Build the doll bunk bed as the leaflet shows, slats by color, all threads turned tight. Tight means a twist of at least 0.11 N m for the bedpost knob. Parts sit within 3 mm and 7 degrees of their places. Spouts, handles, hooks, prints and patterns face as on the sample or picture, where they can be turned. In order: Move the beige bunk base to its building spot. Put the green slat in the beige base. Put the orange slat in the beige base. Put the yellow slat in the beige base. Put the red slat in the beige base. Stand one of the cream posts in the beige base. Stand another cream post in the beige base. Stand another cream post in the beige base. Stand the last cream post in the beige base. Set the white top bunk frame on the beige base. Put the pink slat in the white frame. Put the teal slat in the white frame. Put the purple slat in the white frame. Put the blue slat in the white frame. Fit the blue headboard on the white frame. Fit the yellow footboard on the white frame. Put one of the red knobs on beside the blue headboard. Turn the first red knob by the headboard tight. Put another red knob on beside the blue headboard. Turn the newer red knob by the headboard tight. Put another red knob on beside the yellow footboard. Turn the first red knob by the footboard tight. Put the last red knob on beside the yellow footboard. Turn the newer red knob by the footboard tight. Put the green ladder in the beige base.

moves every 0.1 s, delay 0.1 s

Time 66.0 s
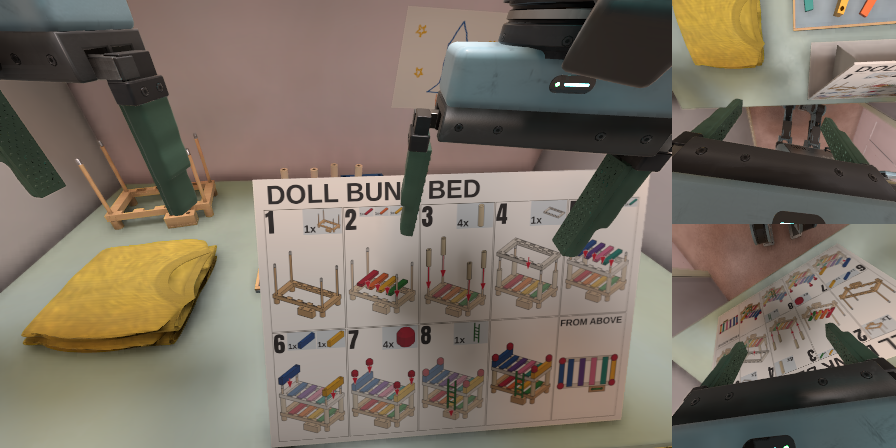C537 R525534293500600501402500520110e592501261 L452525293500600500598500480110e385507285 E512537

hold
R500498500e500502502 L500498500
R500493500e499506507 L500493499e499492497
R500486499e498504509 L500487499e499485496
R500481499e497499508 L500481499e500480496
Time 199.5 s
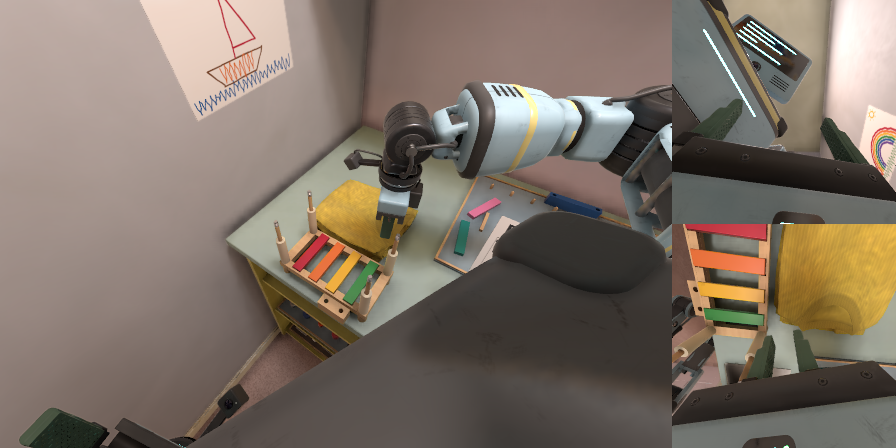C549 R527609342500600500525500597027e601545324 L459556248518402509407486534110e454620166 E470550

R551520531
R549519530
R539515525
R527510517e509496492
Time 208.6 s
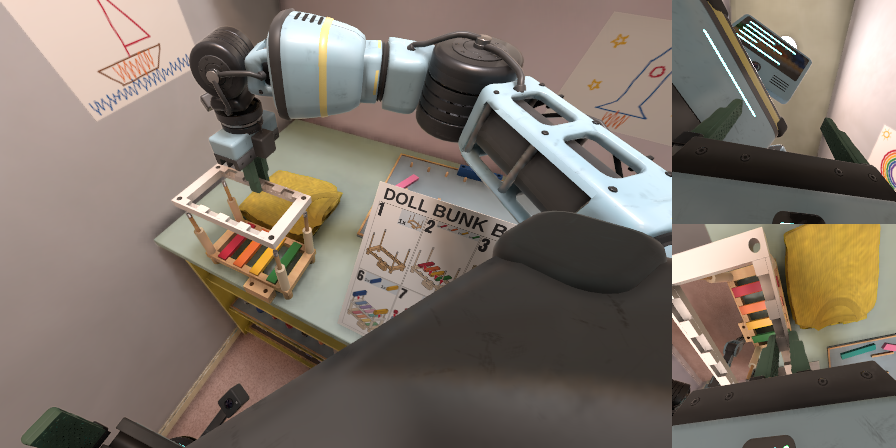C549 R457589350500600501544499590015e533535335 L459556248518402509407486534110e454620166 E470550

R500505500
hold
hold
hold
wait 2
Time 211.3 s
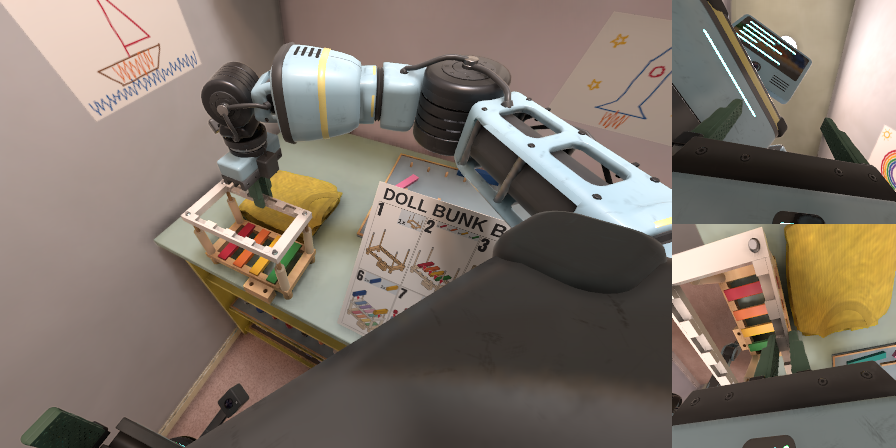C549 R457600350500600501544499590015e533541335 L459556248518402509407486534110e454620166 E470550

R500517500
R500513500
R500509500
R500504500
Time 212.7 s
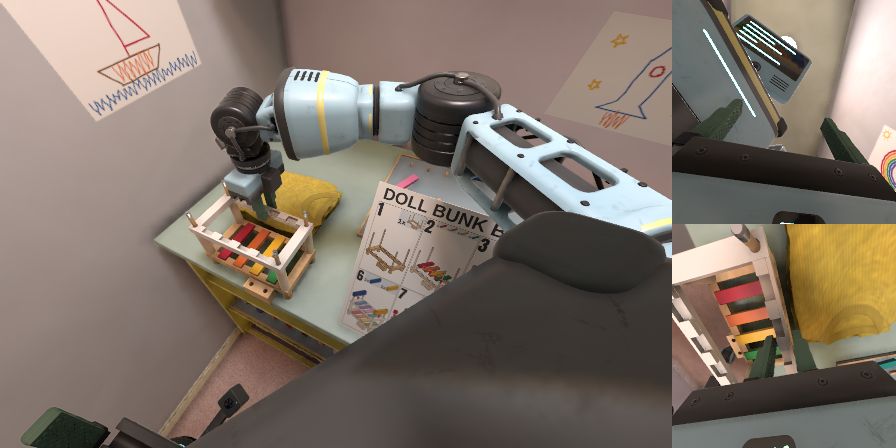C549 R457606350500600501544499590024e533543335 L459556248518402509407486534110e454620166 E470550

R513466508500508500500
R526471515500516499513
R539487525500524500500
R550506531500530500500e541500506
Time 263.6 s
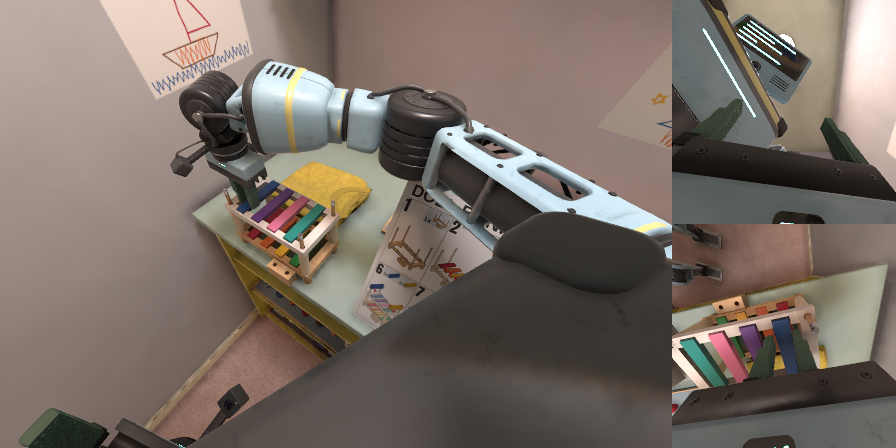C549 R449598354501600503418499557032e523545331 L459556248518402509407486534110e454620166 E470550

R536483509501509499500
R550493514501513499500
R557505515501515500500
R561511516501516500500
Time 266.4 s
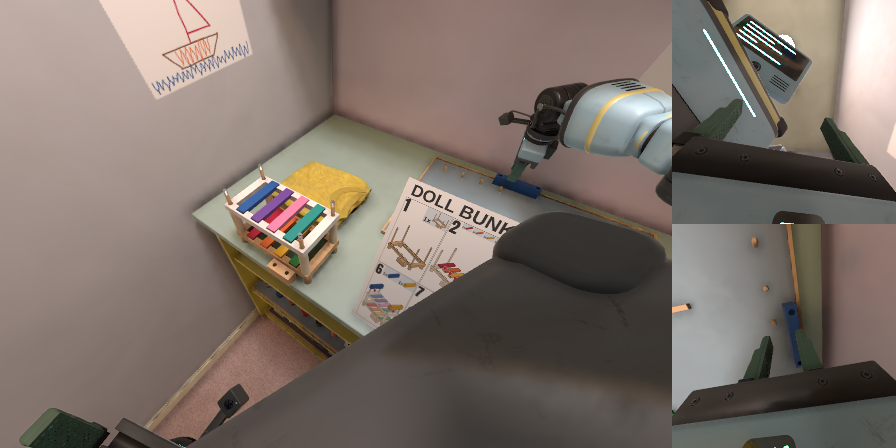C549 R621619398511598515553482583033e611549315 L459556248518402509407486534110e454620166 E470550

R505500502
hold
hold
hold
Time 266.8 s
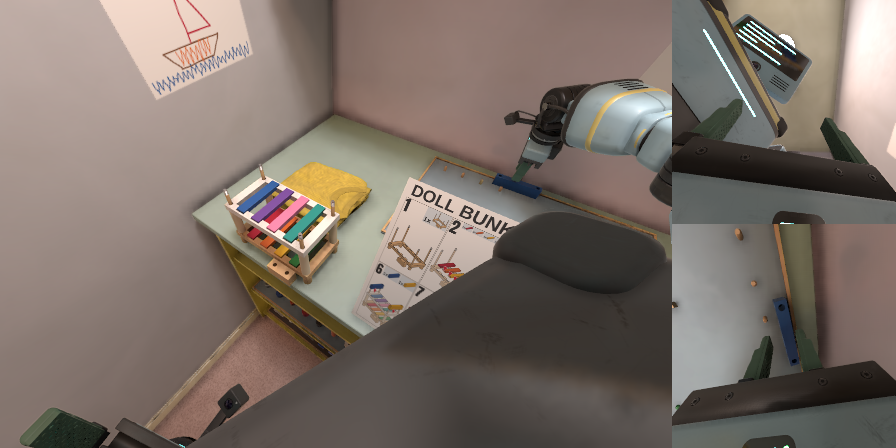C549 R622619399511598515553481583033e611548316 L459556248518402509407486534110e454620166 E470550

R506506498
R511513496
R511517496
R507518499
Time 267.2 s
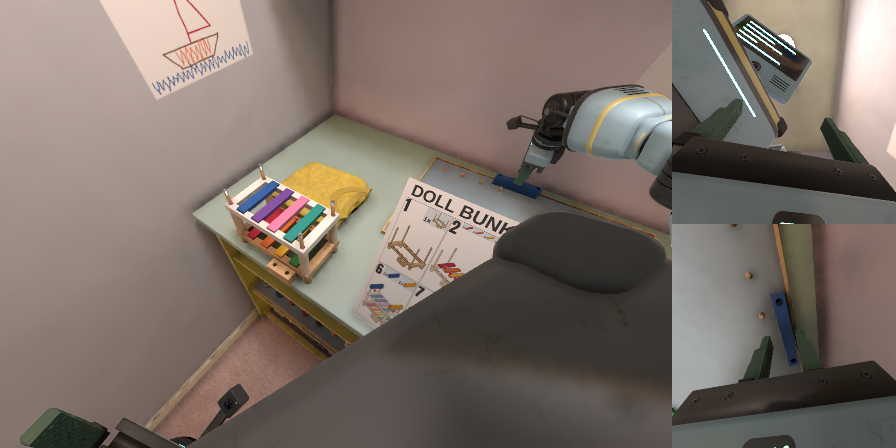C549 R626624398511598515553481583033e611550316 L459556248518402509407486534110e454620166 E470550

R504516501
R503513502
R501508501
R500504500
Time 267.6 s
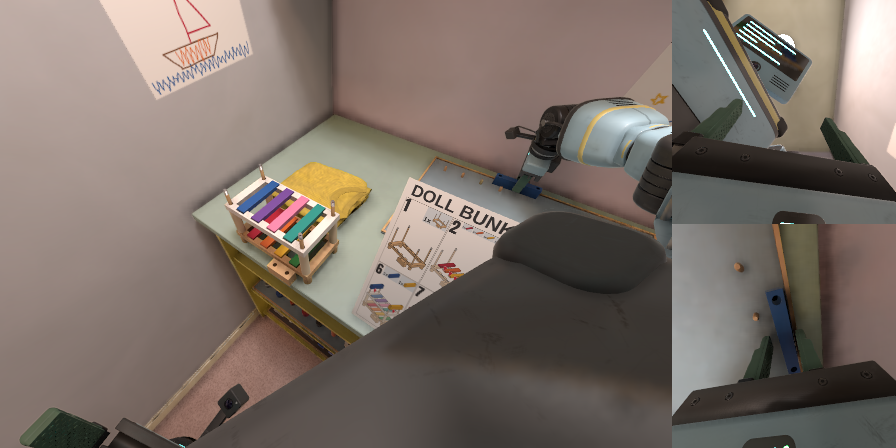C549 R627629398511598515553481583033e608553317 L459556248518402509407486534110e454620166 E470550

R500501500
hold
R500500500500500500467
hold
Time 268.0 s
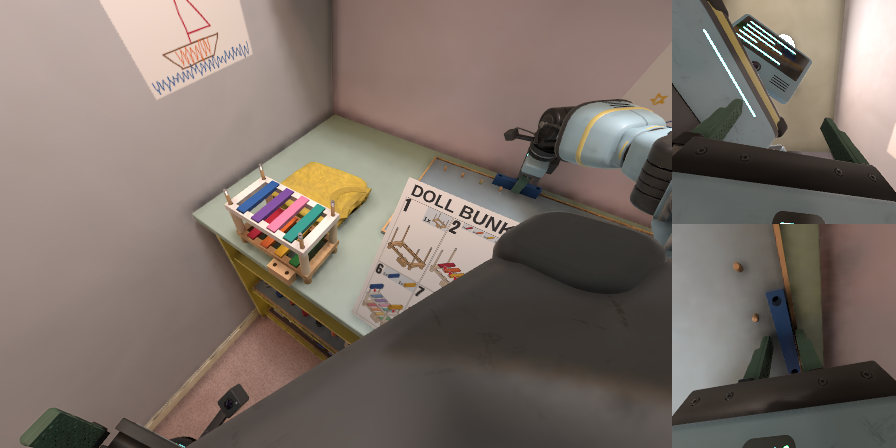C549 R627630398511598515553481583028e608553317 L459556248518402509407486534110e454620166 E470550

hold
hold
hold
hold
R499488500
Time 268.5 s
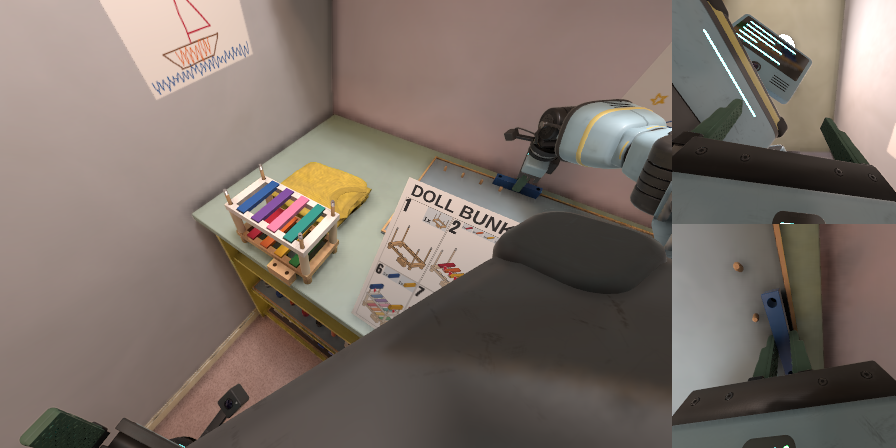C549 R627630398511598515553481583017e608553317 L459556248518402509407486534110e454620166 E470550

R495476499500501500500
R481468497500505501500
R465469494500509502500
R451476491500512503500
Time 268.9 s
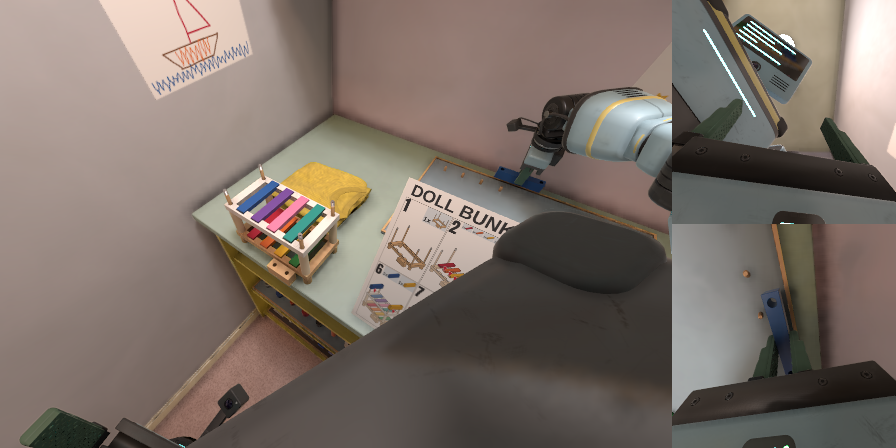C549 R621620397511598515557482580017e613547314 L459556248518402509407486534110e454620166 E470550

R442484489500514503500
R439488488499515503500
R438488488499516503500
R438488489500516503500
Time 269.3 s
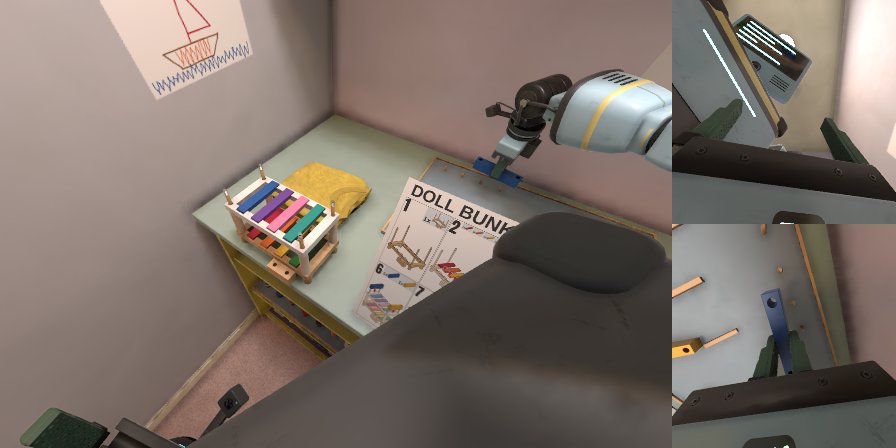C549 R597612392509599513573484566017e614546313 L459556248518402509407486534110e454620166 E470550

R438488489500515503500
R438488488499515503500e485498514
R438488488499516503500
R439488489499516503500
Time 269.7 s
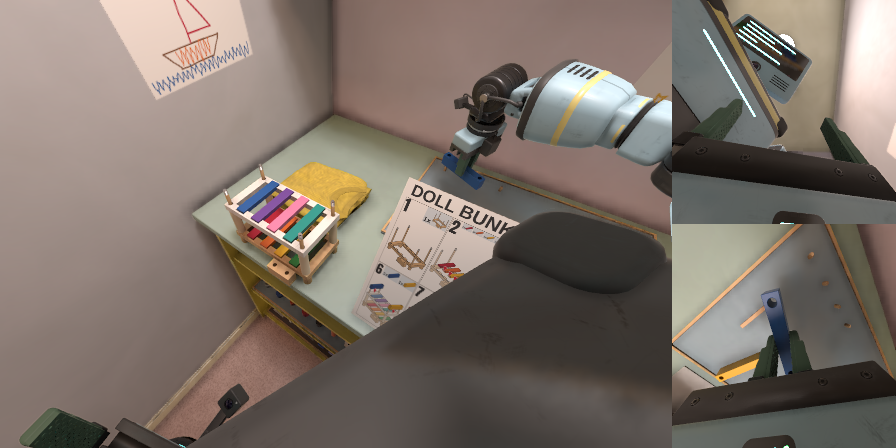C549 R570607387508599511587488548017e607546319 L459556248518402509407486534110e454620166 E470550

R439488489499516503500
R439488489499516503500
R439488488500515502500
R439488488500515502500
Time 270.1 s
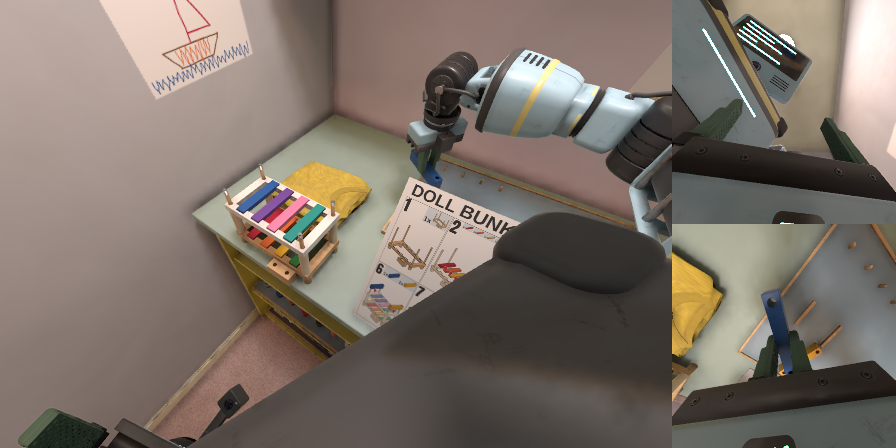C549 R543602382506599509596492526017e595547327 L459556248518402509407486534110e454620166 E470550

R438488488499516502500e461497519
R439488489499516503500
R439488489499515502500
R439488488499515502500
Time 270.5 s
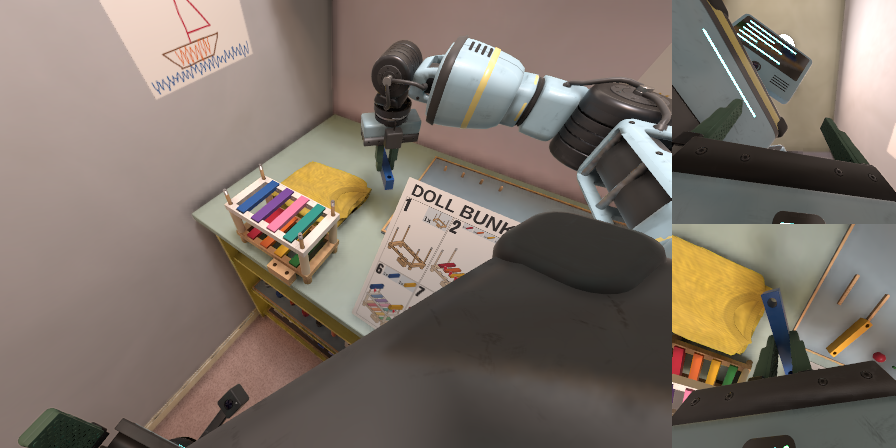C549 R517597377504600507600496503017e577546334 L459556248518402509407486534110e454620166 E470550

R439488488499515502500
R439488489499516502500
R439488489499516502500
R438488488500515502500
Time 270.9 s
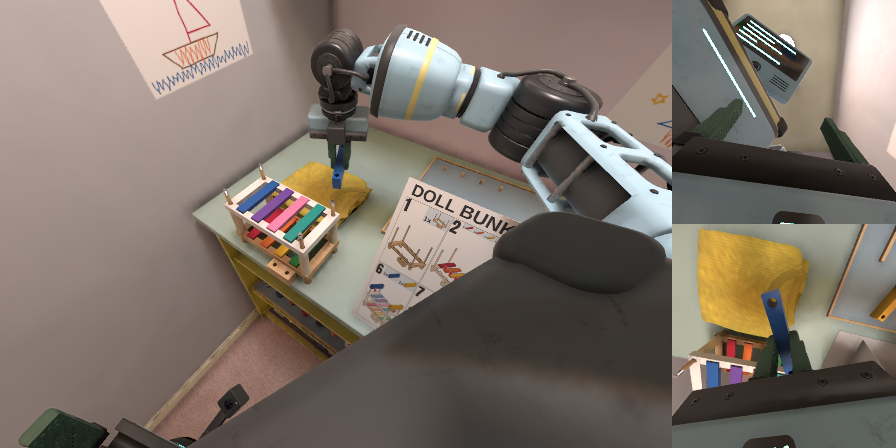C549 R490591372503600504598498480017e555545338 L459556248518402509407486534110e454620166 E470550

R438488488500515502500
R439487489499515501500
R440488489499515501500
R441490489499515501500
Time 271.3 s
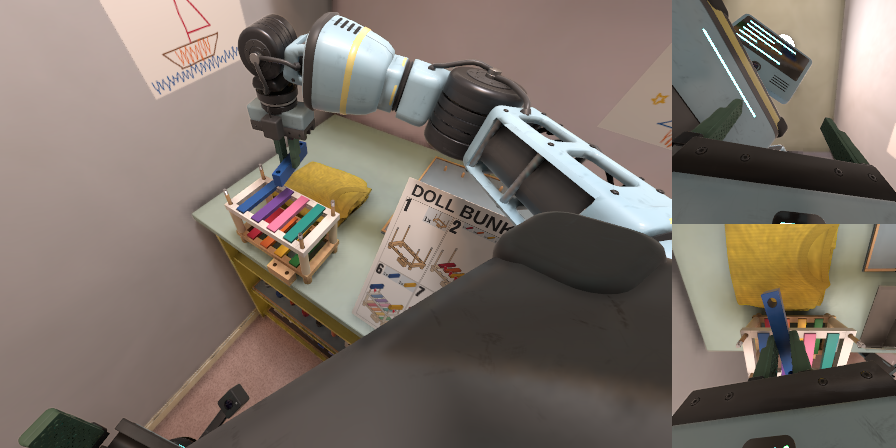C549 R464586367502600502591499458017e529541334 L459556248518402509407486534110e454620166 E470550

R447493490499514502500
R465503493500509501500
R484512497
R496511501500501501500
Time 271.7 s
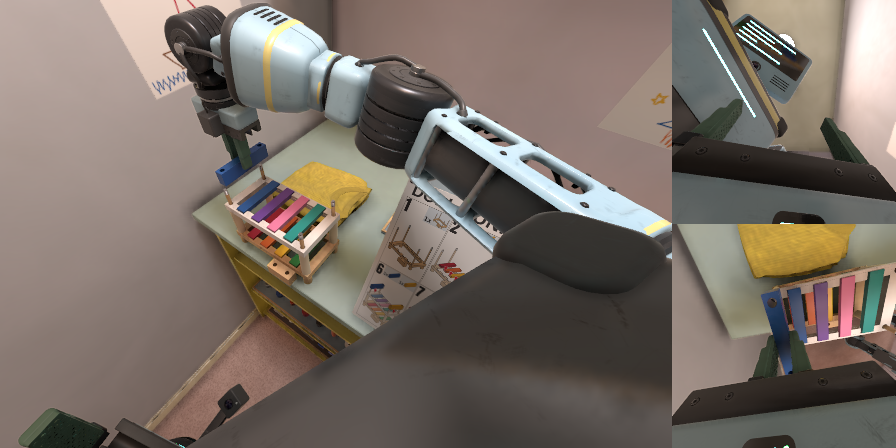C549 R445585363501600501583500444017e512540326 L459556248518402509407486534110e455620166 E470550

hold
R501500500500500500500
hold
hold
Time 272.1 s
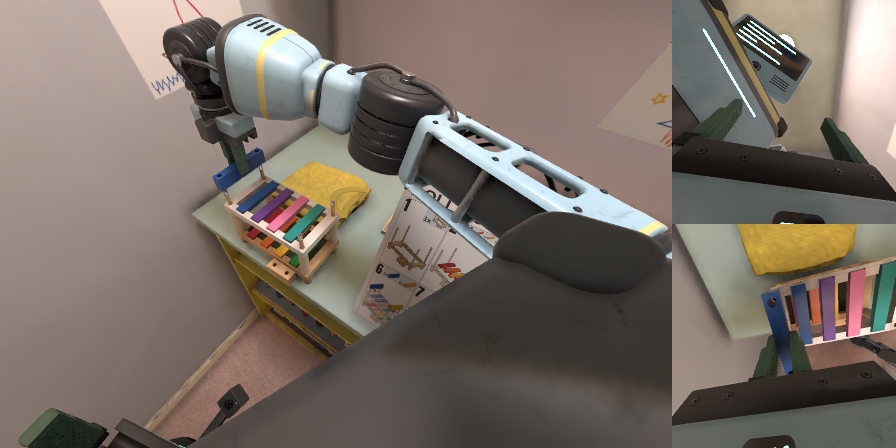C549 R444587363500600501583501444017e512540326 L459556248518402509407486534110e454620166 E470550

hold
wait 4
R500501500
R499503500500501501500
R499505500
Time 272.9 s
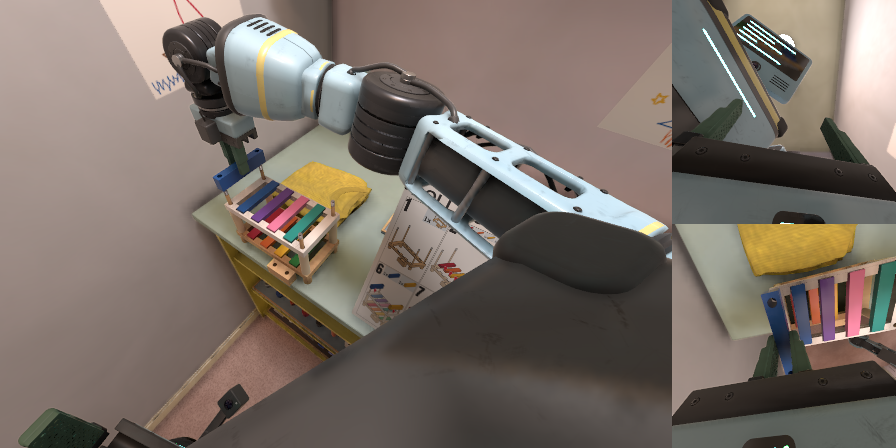C549 R445588363500600501582501443017e512541326 L459556248518402509407486534110e454620166 E470550

R500505500500500500500
R500504500
R500504500
R500504500
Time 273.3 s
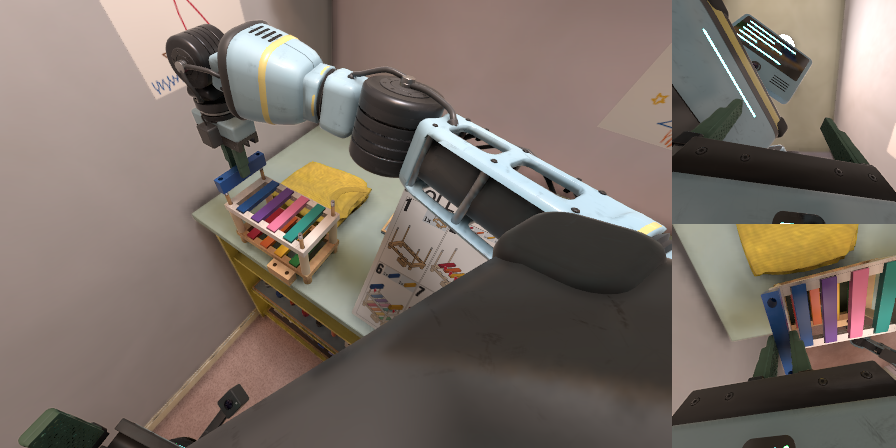C549 R444590363500600501582501443017e512542326 L459556248518402509407486534110e454620166 E470550

R500505500
R500505500
R500505500
R500504500
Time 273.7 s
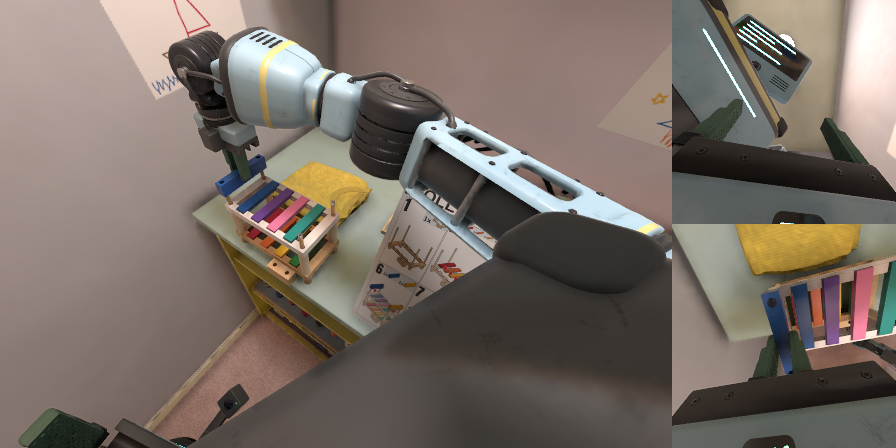C549 R444592363500600501582501443017e512543326 L459556248518402509407486534110e454620166 E470550

R500503500
R500502500
hold
hold
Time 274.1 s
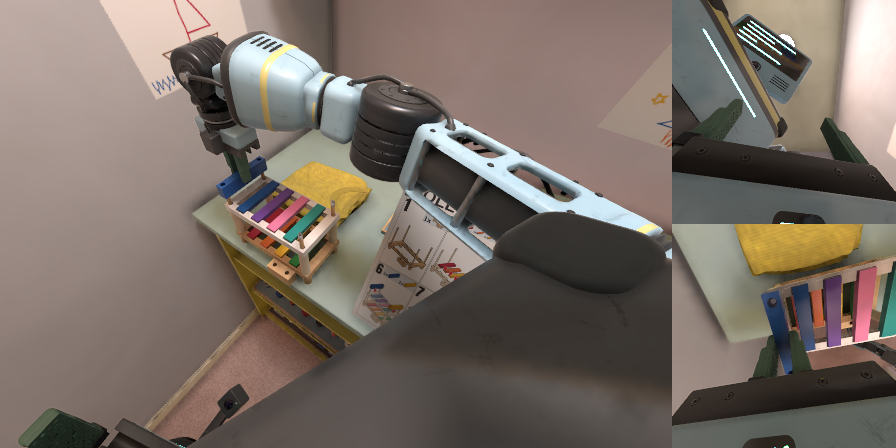C549 R444593364500600501582501443017e512543326 L459556248518402509407486534110e454620166 E470550

hold
R500507500
R500514500
R500515500
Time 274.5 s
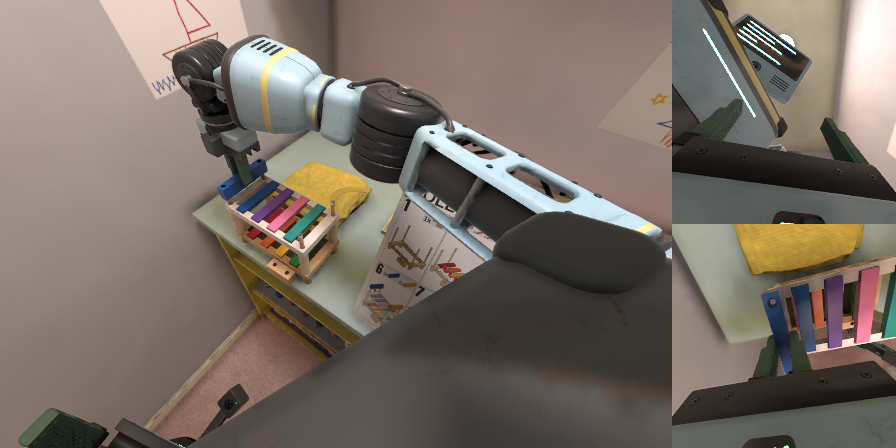C549 R444596363500600501582501443017e512545326 L459556248518402509407486534110e454620166 E470550

R500509500
R500505500
hold
hold
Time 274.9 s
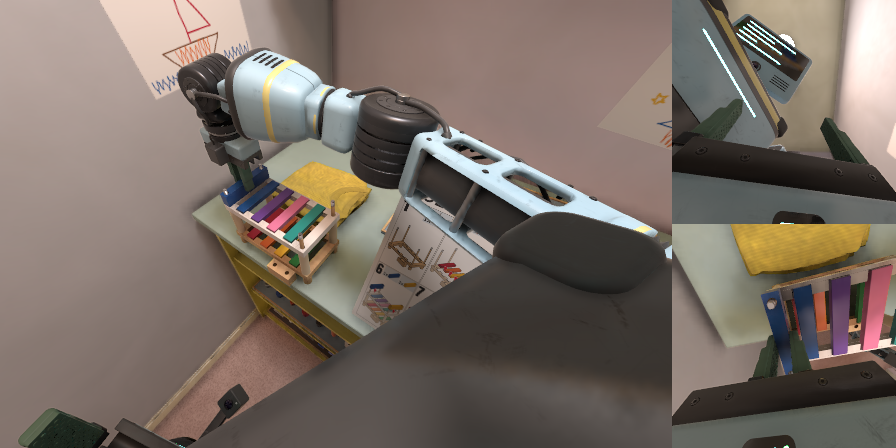C549 R444599364500600501582501443017e512546326 L459556248518402509407486534110e454620166 E470550

hold
R500500500500500500510
R500500500500500500509
hold
hold
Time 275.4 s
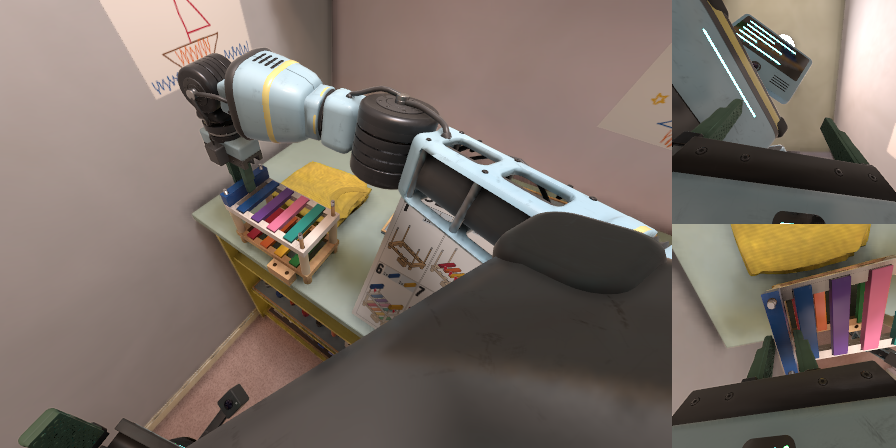C549 R444599364500600501582501443026e512546326 L459556248518402509407486534110e454620166 E470550

hold
hold
R501488500
R503476501
R512469504
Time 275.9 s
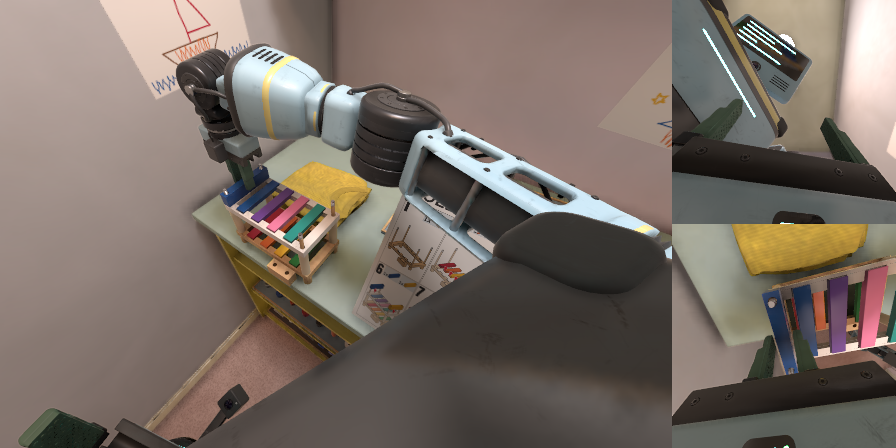C549 R445594364500600501582501443026e513544326 L459556248518402509407486534110e454620166 E470550

R522473506
R538489511
R549507515
R555521516
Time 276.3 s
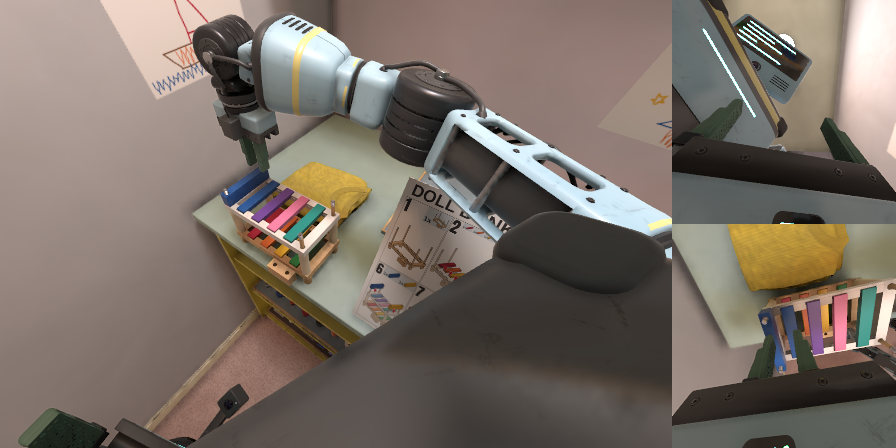C549 R460589368500600501582501443026e528543334 L459556248518402509407486534110e454620166 E470550

R555525516
R554526515
R550524514
R540519511
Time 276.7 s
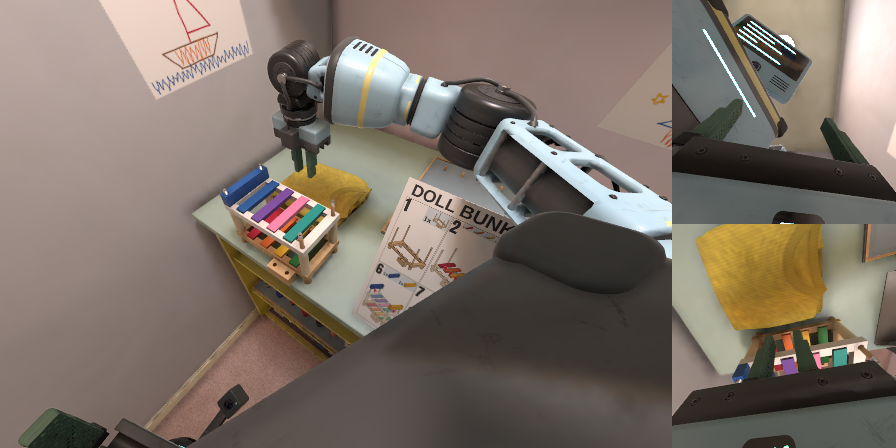C549 R483600375500600501582501443026e550549337 L459556248518402509407486534110e454620166 E470550

R528512508
R514506504
hold
hold
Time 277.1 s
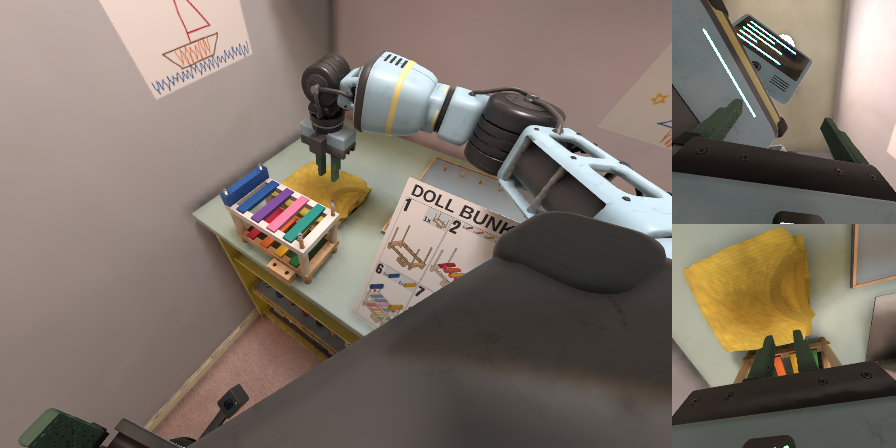C549 R490603377500600501582501443026e557551337 L459556248518402509407486534110e454620166 E470550

hold
B497498495
B489493482
B478486465
B467479449
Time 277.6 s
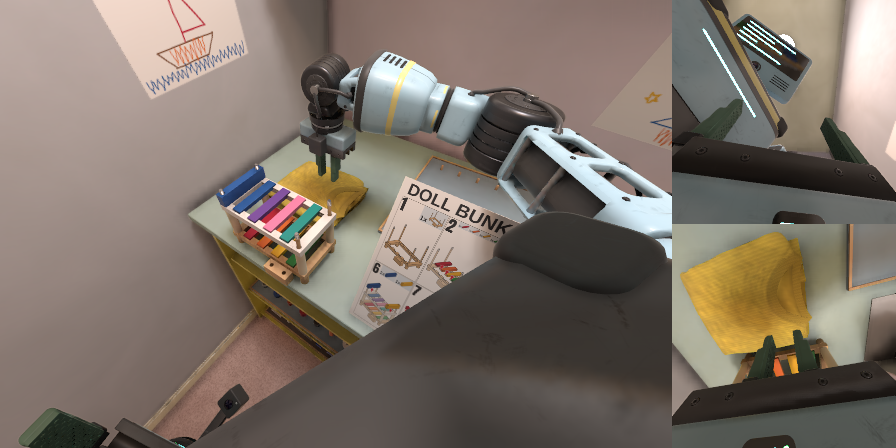C550 R491603376500600501582500443026e562551335 L460556248518402509407486534110e456620166 E470550

B460475439
B459475437
B463478442
B471482454
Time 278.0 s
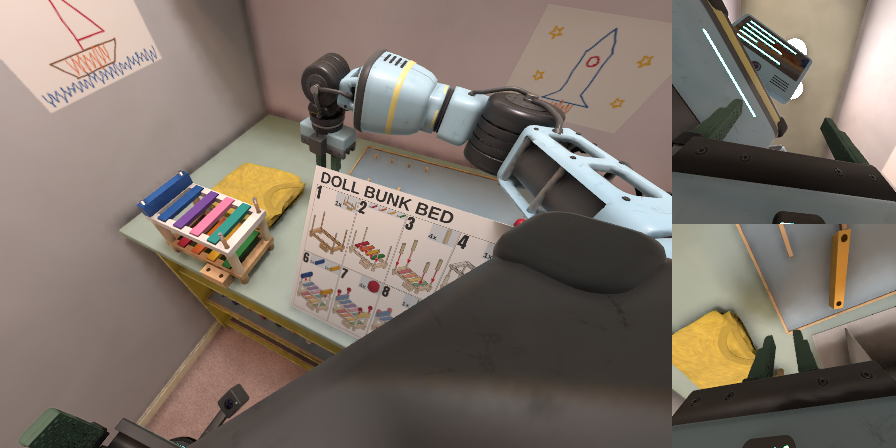C549 R490603377500600501582501443026e560551335 L459556248518402509407486534110e455620166 E470550

B481488470
B493495488
hold
hold
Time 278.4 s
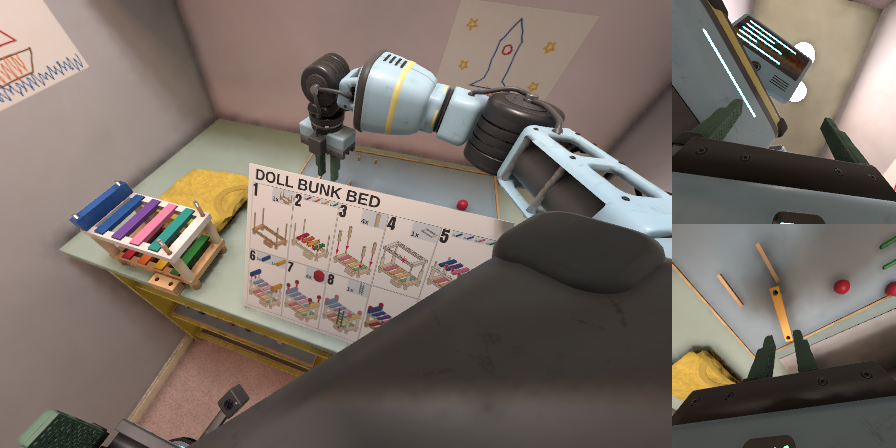C549 R490603377499600501582501443026e555551338 L459556248518402509407486533110e454620167 E470550

hold
hold
hold
hold
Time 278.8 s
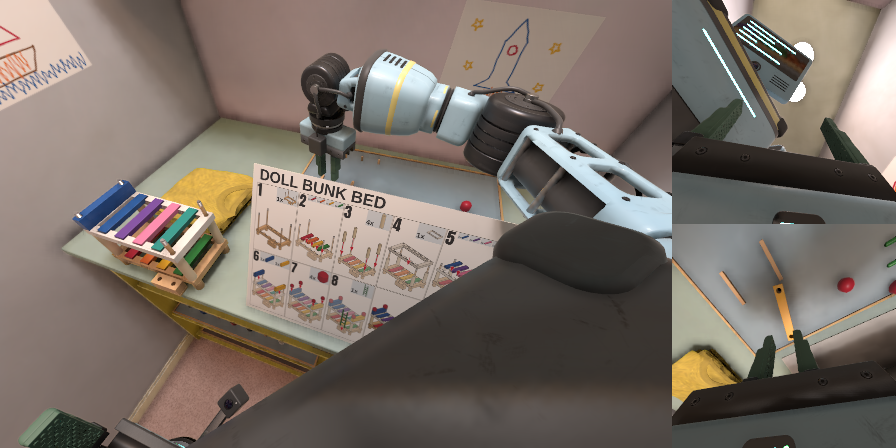C549 R490603377500600501582501443026e556551337 L459556248518402509407486534110e454620166 E470550

hold
hold
R501501500500500500507
R503507504500499500500
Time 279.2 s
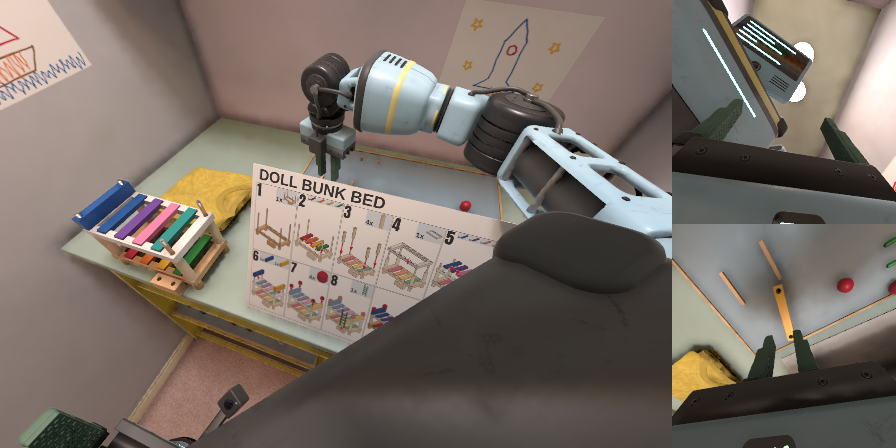C549 R490603377500600501582501443026e556551337 L459556248518402509407486534110e454620166 E470550

R505513507500498500500
R504511505
hold
hold
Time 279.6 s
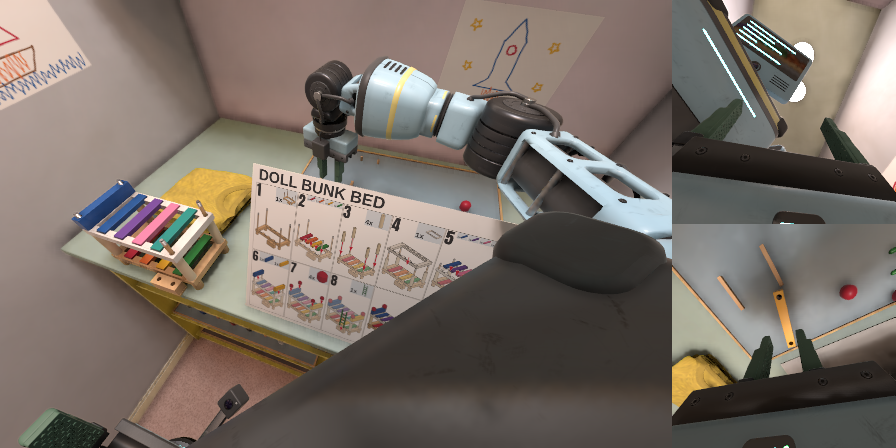C549 R492607379500600501583501445033e557552337 L459556248518402509407486534110e454620166 E470550

hold
hold
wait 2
Re501490501
Re500483502
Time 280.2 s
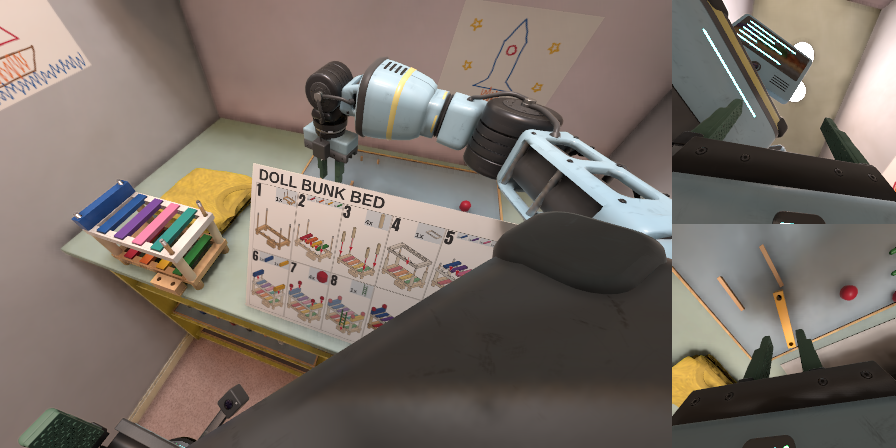C549 R492607379500600501583500445033e557551337 L459556248518402509407486534110e454620166 E470550

Re499483502
Re500485501
Re498483502
R500500500
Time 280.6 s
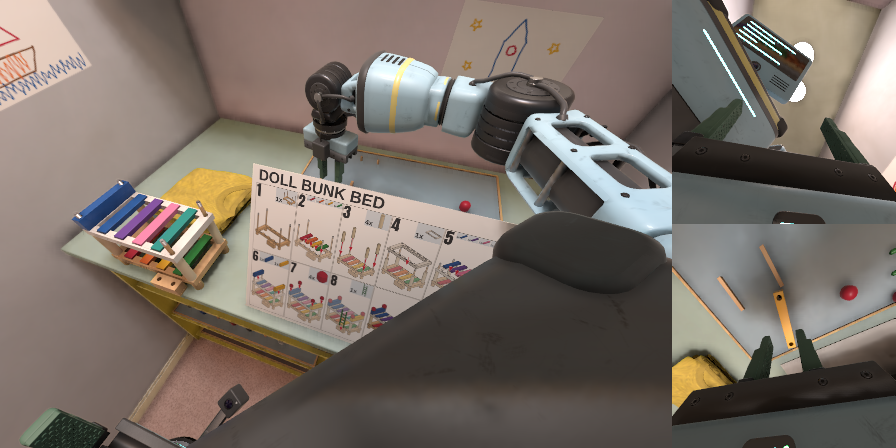C549 R492607379500600501583501445033e557544338 L459556248518402509407486534110e454620166 E470550

hold
hold
hold
R502517503500499499500
R503532505
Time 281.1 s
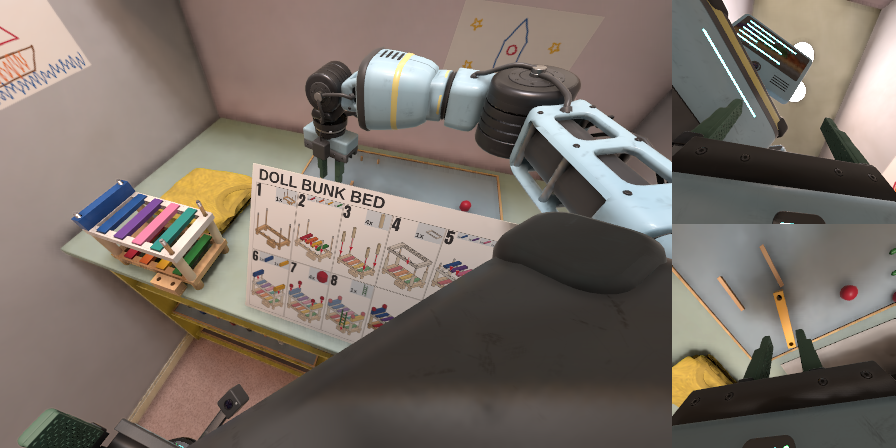C549 R492607379500600501583501445033e556544338 L459556248518402509407486534110e454620166 E470550

R502533504
R500522502
R500511500
hold
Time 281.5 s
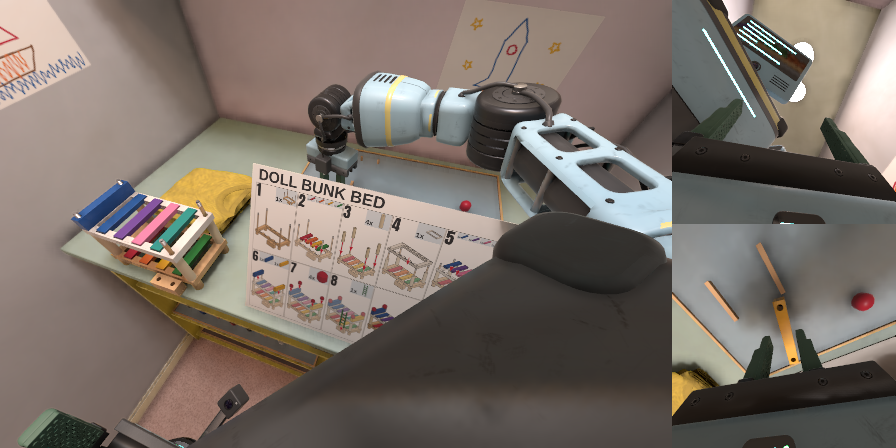C549 R493619380501600501584500446033e555549337 L459556248518402509407486534110e454620166 E470550

hold
hold
hold
R497506495
R495513490
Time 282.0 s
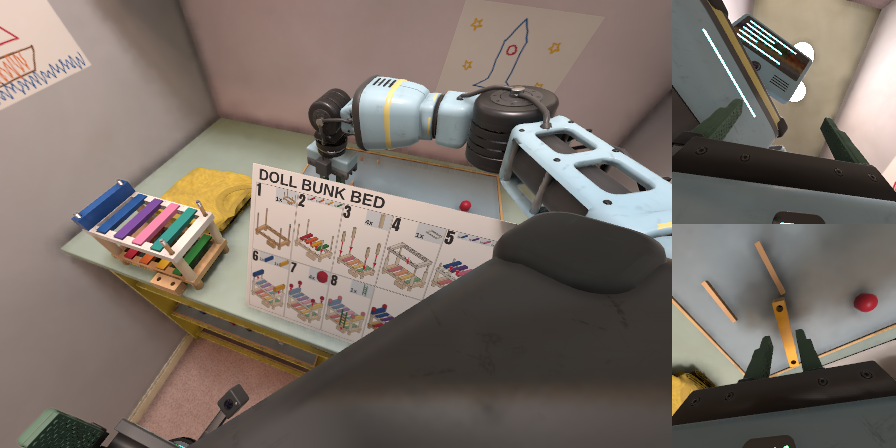C549 R493619380501600501584500445033e555549337 L459556248518402509407486534110e454620166 E470550

R495518490e498504499
R497518494
R499515497
R500513499
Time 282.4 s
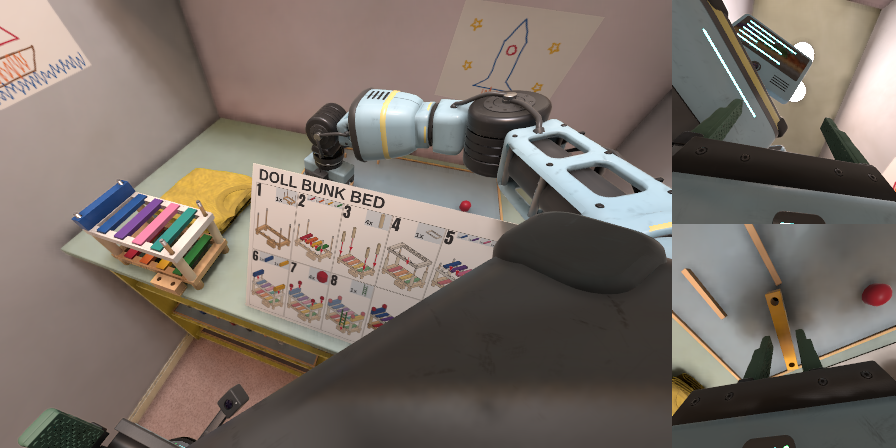C549 R491627377501600501584500446033e553552337 L459556248518402509407486534110e454620166 E470550

R500508500
R500505500
hold
hold
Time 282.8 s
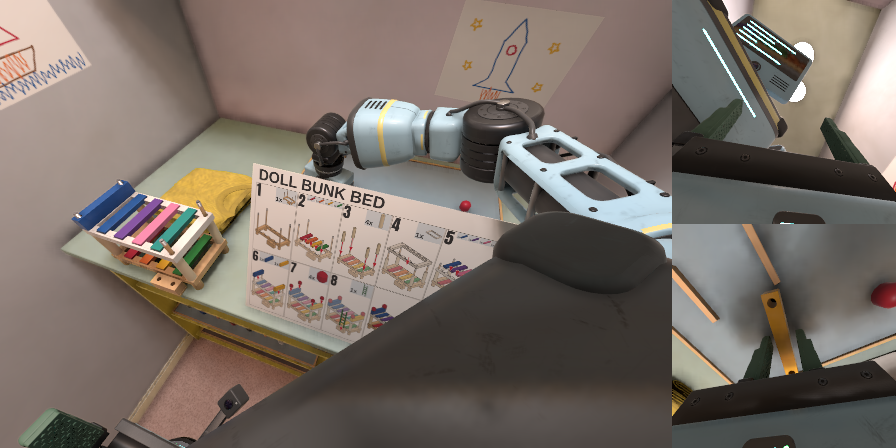C549 R491630377501600501584500446033e553553337 L459556248518402509407486534110e454620166 E470550

R500500500500500500467
hold
hold
hold
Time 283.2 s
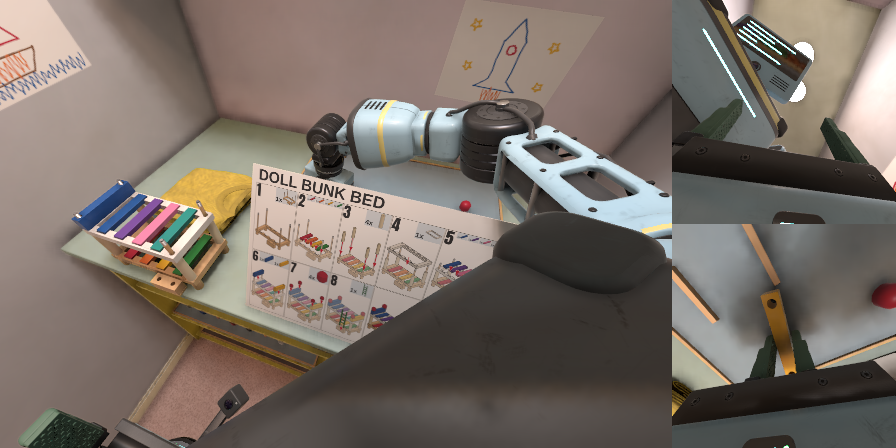C549 R491630377501600501584500446018e553553337 L459556248518402509407486534110e454620166 E470550

hold
hold
R500486500
R500470500
R499452500
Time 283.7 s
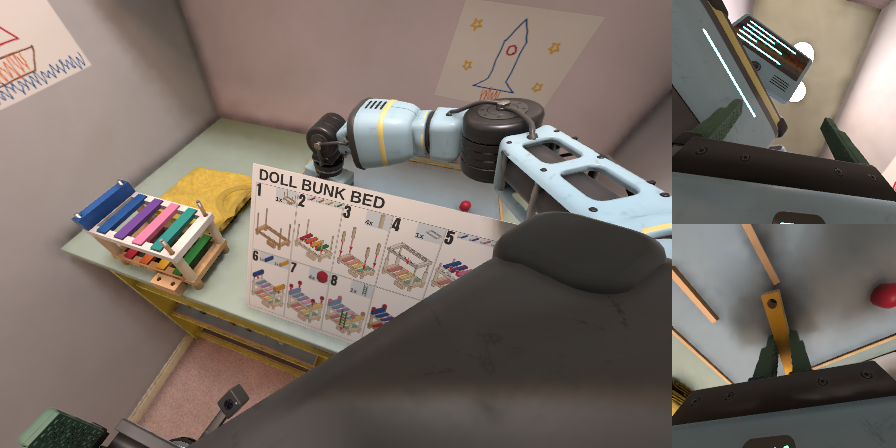C549 R491626376501600501584500446017e554550337 L459556248518402509407486534110e454620166 E470550

R498443499
R489438497499499500500
R478442494499498500500
R462453490500496500500
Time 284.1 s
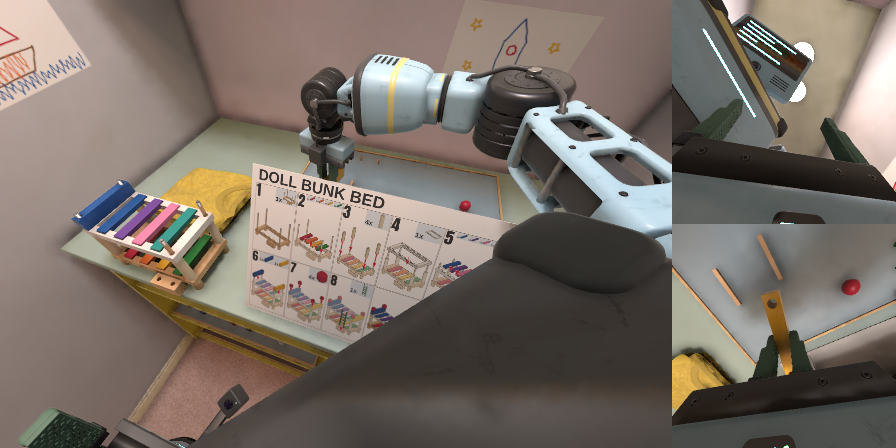C549 R488602376500600500584500446017e553539338 L459556248518402509407486534110e454620166 E470550

R451465487500495499500
R443476483500495499500
R441483480501495500500
R442488475501494501500
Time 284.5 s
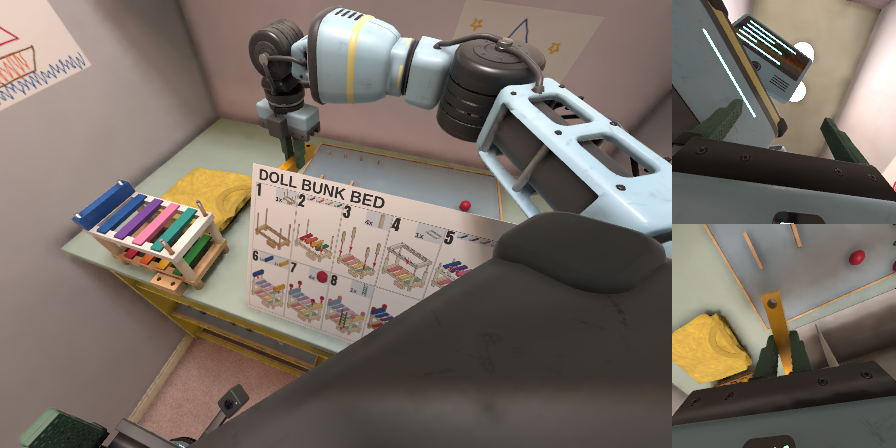C549 R466588369501600501588499452017e532534334 L459556248518402509407486534110e455620166 E470550

R444488470500494501500
R447488464500494500500
R450488459500494500500
R455489455500495500500
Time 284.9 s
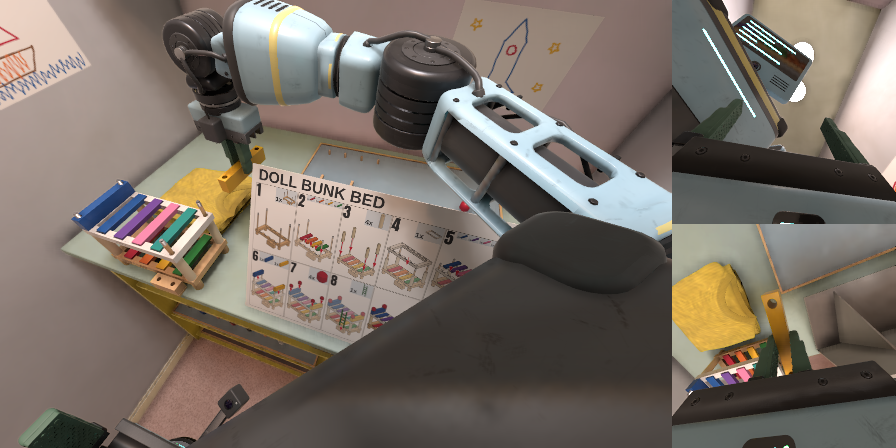C549 R442583355501600501592500460017e511532325 L459556248518402509407486534110e454620166 E470550

R459490454500495501500
R464499458500495501500
R470509466500496500500
R482518480500498500500
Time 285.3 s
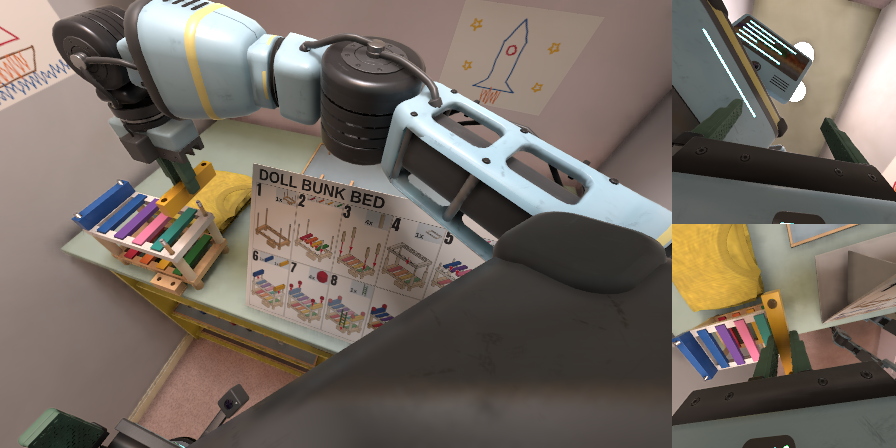C549 R425581337500600501594500467017e498532315 L459556248518402509407486534110e454620166 E470550

R493521492
R500514499
R501505500
hold
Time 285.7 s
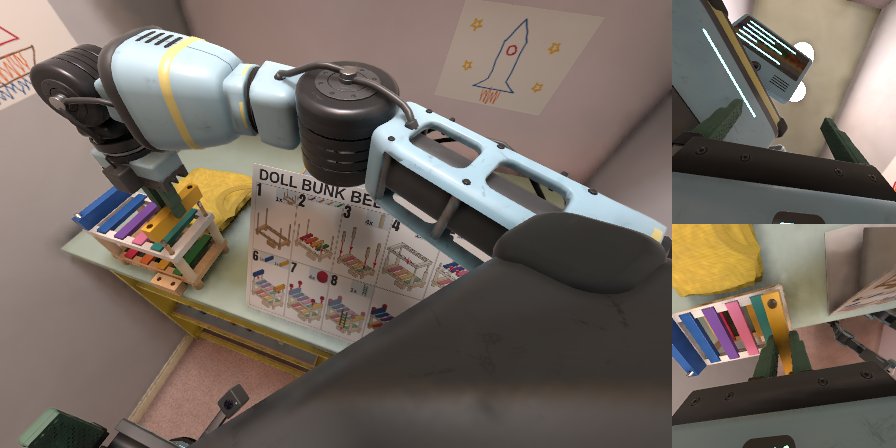C550 R422587333500600501595501468017e497535314 L459556248518402509407486534110e454620166 E470550

hold
hold
hold
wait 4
R500502500
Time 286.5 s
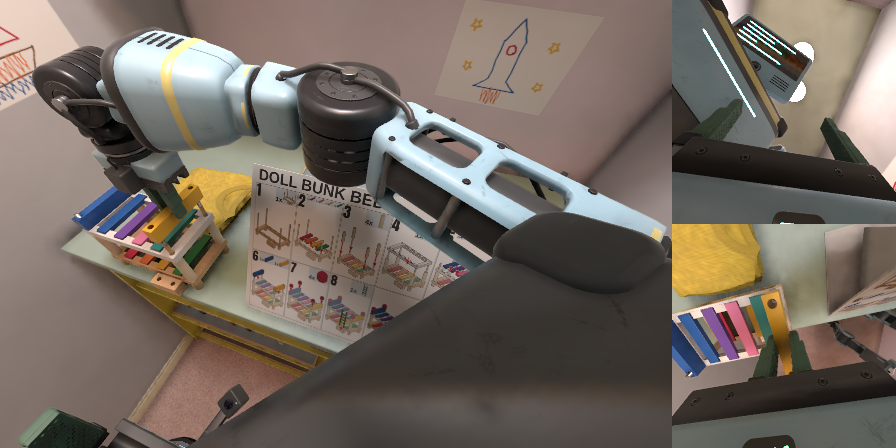C549 R422587333500600501595500468017e497535315 L459556248518402509407486534110e454620166 E470550

R499504500
R500505500
R500504500
R500504500
